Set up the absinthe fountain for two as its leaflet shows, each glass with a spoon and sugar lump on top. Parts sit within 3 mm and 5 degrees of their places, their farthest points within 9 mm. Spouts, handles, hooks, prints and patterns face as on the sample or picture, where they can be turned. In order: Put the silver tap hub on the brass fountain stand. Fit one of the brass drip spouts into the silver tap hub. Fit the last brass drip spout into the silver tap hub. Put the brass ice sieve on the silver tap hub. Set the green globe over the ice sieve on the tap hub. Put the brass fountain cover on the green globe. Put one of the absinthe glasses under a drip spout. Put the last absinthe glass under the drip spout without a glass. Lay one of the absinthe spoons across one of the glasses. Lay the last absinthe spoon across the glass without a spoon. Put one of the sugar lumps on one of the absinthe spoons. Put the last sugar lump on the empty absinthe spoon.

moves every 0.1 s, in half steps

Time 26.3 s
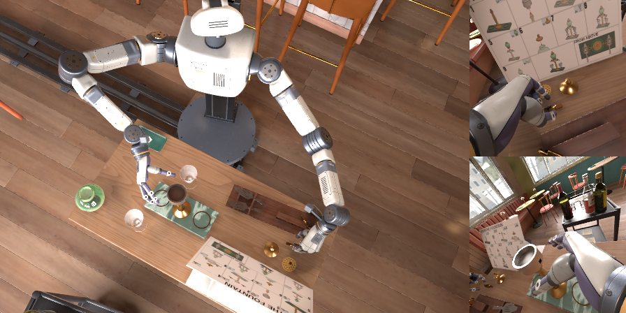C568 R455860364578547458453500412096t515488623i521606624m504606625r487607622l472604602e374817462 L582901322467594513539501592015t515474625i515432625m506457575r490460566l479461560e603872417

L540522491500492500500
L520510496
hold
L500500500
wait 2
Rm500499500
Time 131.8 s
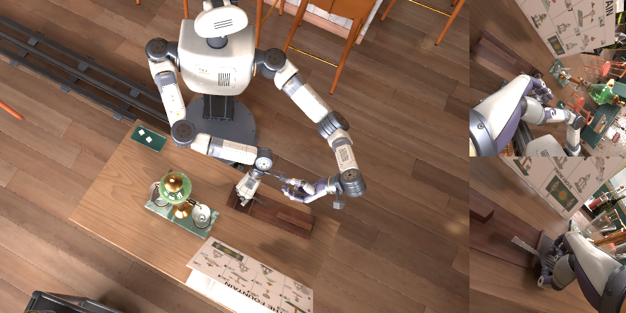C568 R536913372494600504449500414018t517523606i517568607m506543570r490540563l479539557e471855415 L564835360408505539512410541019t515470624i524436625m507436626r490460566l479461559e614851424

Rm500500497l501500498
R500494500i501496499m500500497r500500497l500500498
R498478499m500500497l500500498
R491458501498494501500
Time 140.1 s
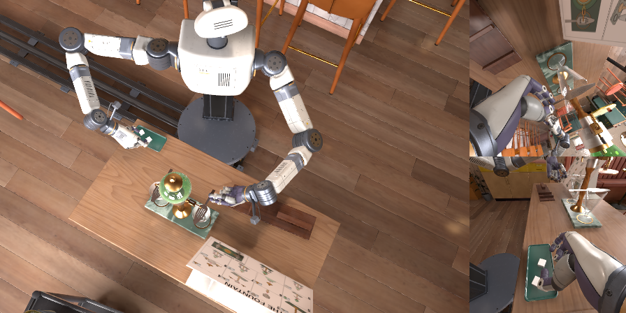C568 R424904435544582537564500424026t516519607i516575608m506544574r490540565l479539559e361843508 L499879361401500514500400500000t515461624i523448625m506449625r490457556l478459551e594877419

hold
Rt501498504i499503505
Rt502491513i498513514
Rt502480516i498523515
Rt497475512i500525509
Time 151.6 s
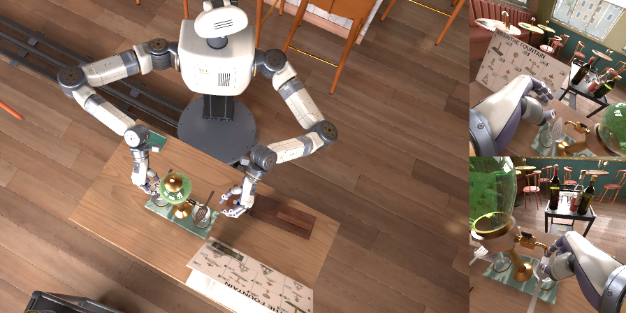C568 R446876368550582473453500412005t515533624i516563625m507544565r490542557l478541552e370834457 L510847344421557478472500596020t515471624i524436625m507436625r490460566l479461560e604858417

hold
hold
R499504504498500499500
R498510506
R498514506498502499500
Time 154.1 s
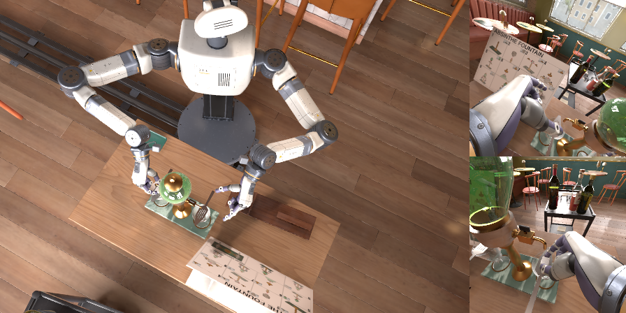C568 R446878369550582471452499412006t515532624i515563625m507544565r490542557l478541552e369836458 L508848346421558479475500597058t515503624i515404625m506456574r490460566l479461560e605857418

R500498500t500496500i500505500 L449522558499520498500t500488500i500512500
R495484503t501491500i500507500m500500502r500500502l500500502 L437526569499526498500t500487500i500512500
R487466509498500499500m500499505 L431528575499528496500t500488500i500511500
R477444520494504492500t500495500i500502500m500500506r500497504l501497503 L428530578499528496500t500489500i500512500
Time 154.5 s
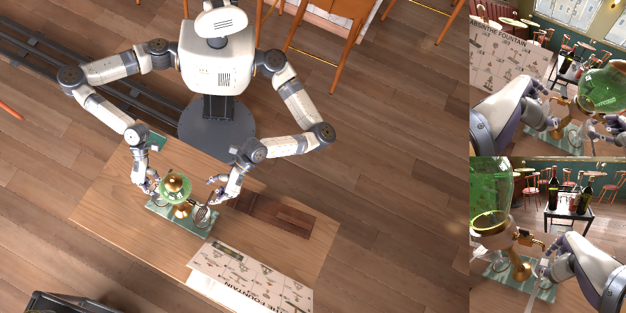C568 R445876369550581471452499412015t515526624i515569625m507544566r490542558l478541553e368835459 L497852358420559490489501599039t515490624i515417625m506456574r490460566l479461560e602860417

R470428531490510484500m500500506r500497504l501498503 L427530580499530496500t500490500i500512500
R464416541486516477500r500498504l501499503 L427532580499530496500t500491500i500506500
R463418547485520474500l500500502 L429532576499528496500t501500500e471514487
R465424546485520474500m499500502r500500502l500500502 L429534576499530498500t501498499i501506499m500500499r500500499l500500499e469512486
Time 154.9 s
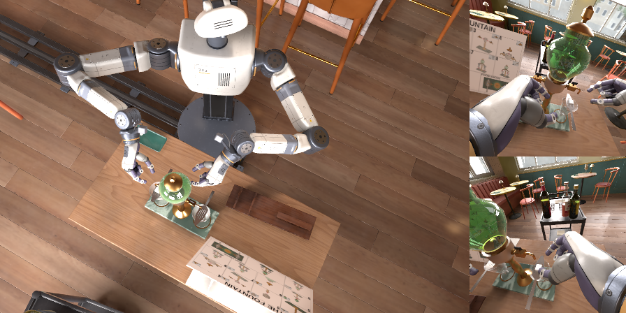C568 R438859377558570458443498418019t515523624i515570625m507544573r490539563l479539557e363835473 L481859377422562508512502599021t515479624i515428626m506456574r490460566l479461560e596864414

R469432539486518477500r500500502l500500502 L430538577499530498500t500497500i500503500m499500500r500500501l500501500
R479450529489514482500 L431542575499528496500t500496499i501504499r500500499
R486466519491508487500r500501501l500500501 L432544573499528496500t500491498i501508498m500500498r500500498l500500498
R493484510r500501501 L432546573499530496500t500499500i500501500m500500501r499500500l500499500
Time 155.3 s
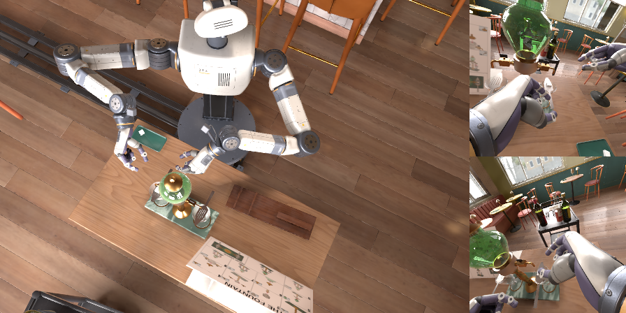C568 R434847383561558447435500424019t515523624i515570625m506543574r490540565l479539559e361836483 L467868393427564523532503595014t515475623i516434624m506456573r490460565l479461559e588868412

L432550573499530496500t500496500i500504500m500500499r500500499l500499499
R500500500500500500500 L432550571497528497500t500504501i499495501m500500502r500500502l500500501
L435554570497528497500t500502501r500500501e447520494
L435556570499528498500
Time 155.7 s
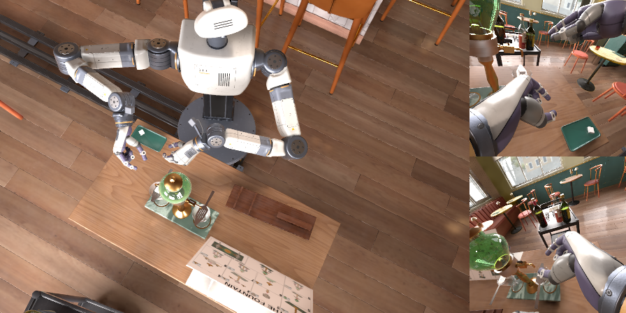C568 R433847383562557446434500425019t515523624i515570625m506543574r490540566l478539559e361836484 L453878409434566536551503586015t515475624i516433625m506457574r490460566l478461559e577873410

L435558570499528496500
R500502500 L435560570499528496500
L435558570499528496500
L435558568499528496500
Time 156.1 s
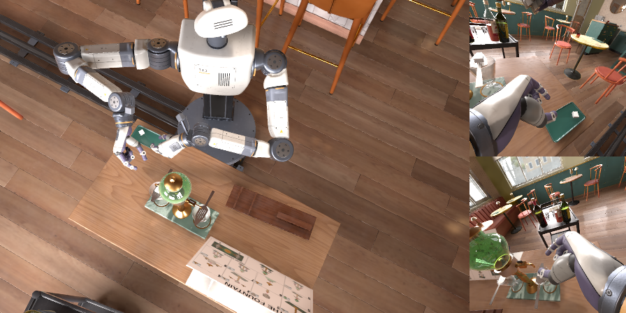C568 R433847383562558446434500425019t515523624i515570625m506543574r490540566l478539559e361836484 L440891424445568548567502574017t515476624i515432625m506456575r490460566l478461559e564878410

L437556569499528498500
L441554564497526497500
L448546555497522497500e440504505
L460534542499516498500e453498502
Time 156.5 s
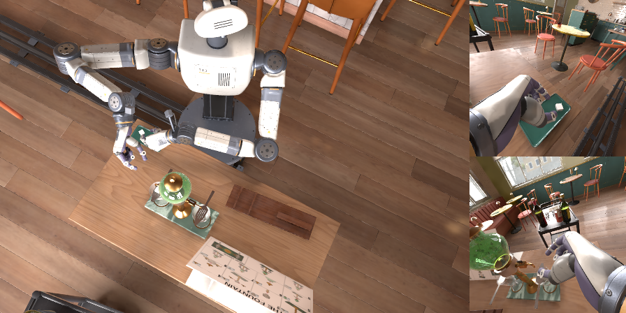C568 R433847383562558446434500425019t515523624i515570625m506543574r490540566l478539559e361836484 L428902437457570556580501560017t515476624i515432625m506456575r490460566l478461559e550880412

L475522528501512498500
L488512513
hold
hold
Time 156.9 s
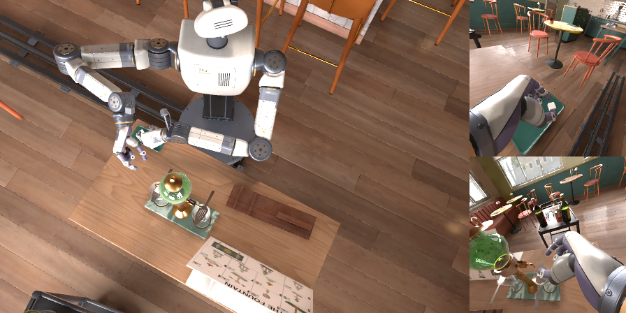C568 R433847383562558446434500424019t515523624i515570625m506543574r490540566l478539559e361836484 L425905441460571559583500556017t515476624i515432625m506456575r490460566l478461559e546880412

hold
hold
L494508500
L487518500
L482528503
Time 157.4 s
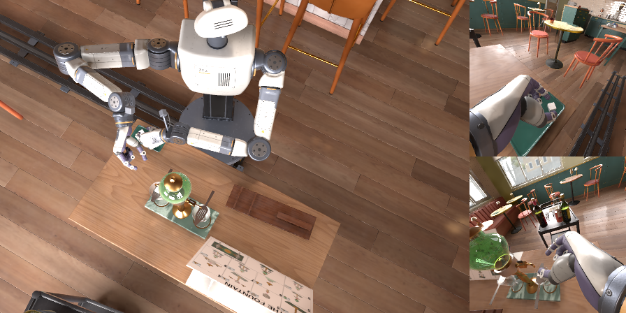C568 R433847383562558446434500424019t515523624i515570625m506543574r490540566l478539559e361836484 L424906441460570559583500556017t515476624i515432625m506456575r490460566l478461559e545881412

L481532507
L485526508
L493516504t500494500i500504500
L497510503
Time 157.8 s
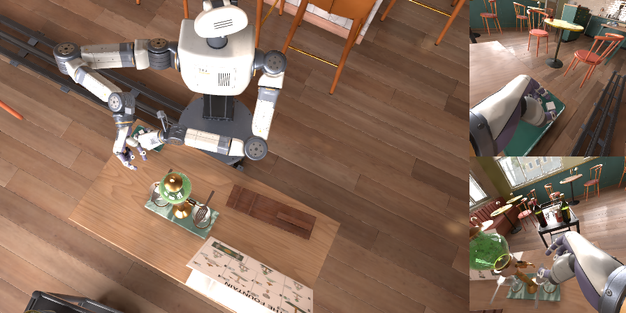C568 R433847383562558446434500424019t515523624i515570625m506543574r490540566l478539559e361836484 L421912442460571559583500556013t515473625i515433625m506457575r490460566l478461559e542883414

L499508504t500494500
Lt500495500i500504500
Lt500496500i500504500
Lt500496500i500504500
Lt500497499i500502499m500500499
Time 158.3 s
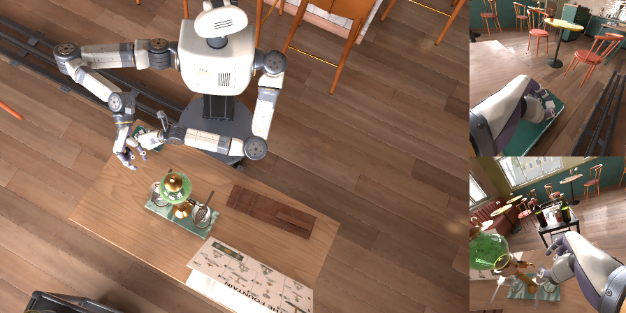C568 R433847383562558446434500424019t515523624i515570625m506543574r490540566l478539559e361836484 L421912443460571559583500556007t515468625i515436626m506457575r490460566l478461559e542884415

Lt500493498i501506498m500500497r500500497l501500498
hold
Lt500492498i501507498m500500497r500500497l501500497
L500492500m500500497r500500497
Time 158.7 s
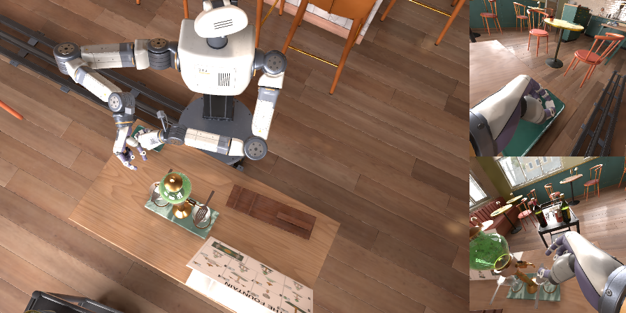C568 R433847383562558446434500424019t515523624i515570625m506543574r490540566l478539559e361836484 L421912443460571559583500556005t515467624i516437625m506456572r490460563l479461557e542884415

L500474500t501493498m500500497l501500498
L500452500m500500497r500500497l500500498
L500432500
L503420497m500500497r500499498l500499498e496446474
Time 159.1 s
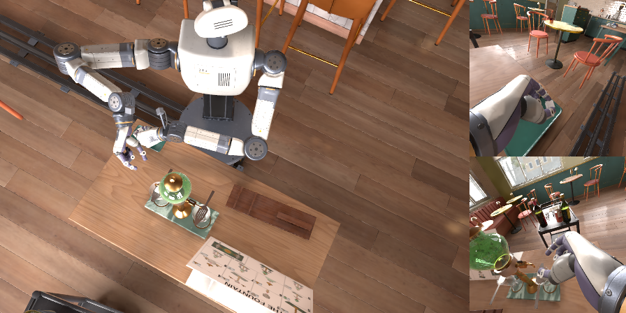C568 R433847383562558446434500424019t515523624i515570625m506543574r490540566l478539559e361836484 L421906443460571559583500556005t515467624i516437625m506456568r490460560l479461555e542881413

L508414494e502424465
L516416488500498500500e511438472
L528416483500496500500m500499498r500499499l500499499e521456479
L542420473500496500500
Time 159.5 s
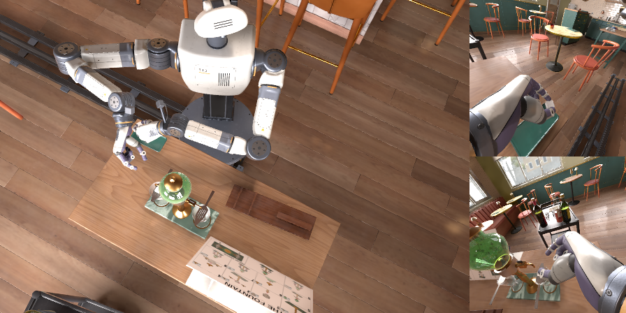C568 R433847383562558446434500424019t515523624i515570625m506543574r490540566l478539559e361836484 L424887441460571558582500557005t515467624i516437625m506456566r490459559l479459553e543869407

L554428460500494500500
L567442451500492500500r500499499
L579456447500492500500
L587472441500492500500
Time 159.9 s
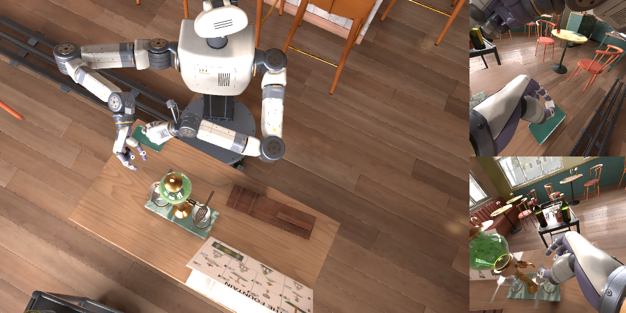C568 R433847383562557446434500424019t515523624i515570625m506543574r490540566l478539559e361836484 L437874431456571555579500561006t515467624i516437625m506455564r490458558l478459552e557862404

L593486436500490500500
L594494432500490500500
L596498433500490500500e605496519
L596500433502490501500e603492525
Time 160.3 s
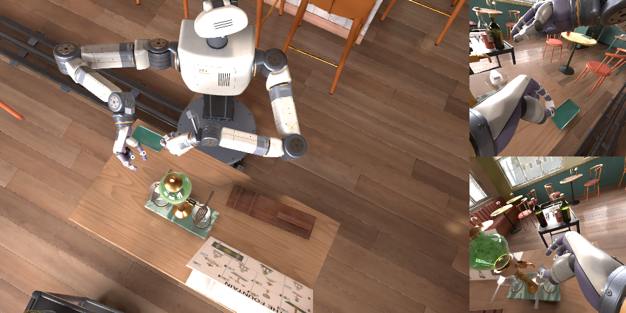C568 R433847383562557446434500424019t515523624i515570625m506543574r490540566l478539559e361836484 L456872417452571552574501567006t515467624i516437625m506455564r490458558l478459552e578862407

L596500433500488500500e595496531
L596500433501488498500e588498535
L598500434501490498500e583496538
L594498431500490500500
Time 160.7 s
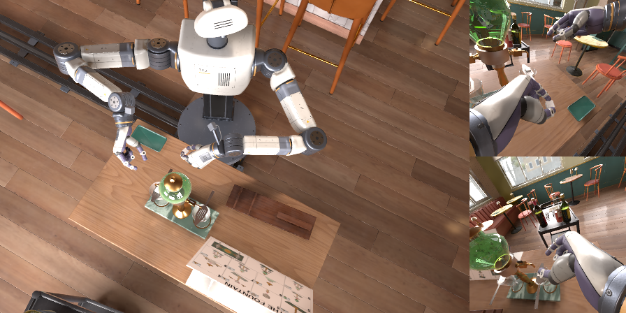C568 R433847383562557446434500424019t515523624i515570625m506543574r490540566l478539559e361836484 L473872405449571548569500573006t515467624i516437625m506455564r490458558l478459552e596861414

L590498423500490500500
L582500416500488500500
L576500410500488500500
L565500403500488500500
